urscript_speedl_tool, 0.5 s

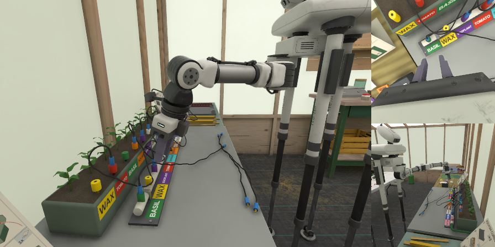R -69 218 452, -29 95 11, 36 0 93, 30. Base. Camera 413, -1 28 96, 100 2 0

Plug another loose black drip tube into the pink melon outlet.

speedl(in_tool([-0.086, 0.048, -0.112, -0.04, -0.62, 0.34]), a=5)
rq_move(186)
set_base([0.000, 0.000, 0.000])
